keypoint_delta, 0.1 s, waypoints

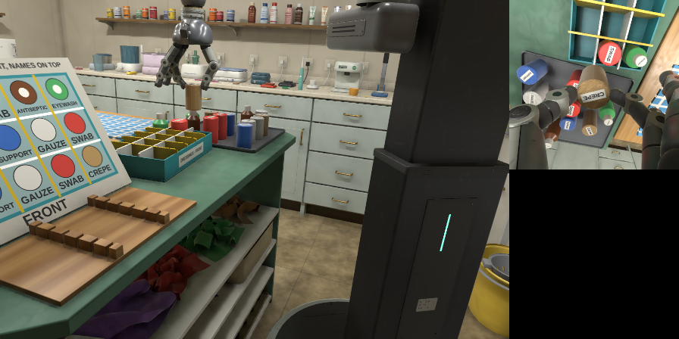R -178 110 1095, 0 100 0, -99 0 15, 42, tips 0 -35 175, 30 96 176, 0 31 177, -30 95 177. Base. Camera 1109, 2 33 95, 100 -5 0

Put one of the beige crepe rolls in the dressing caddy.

R464497409485501501515501500t500524492i500500500m500464486r500500500 B500500500
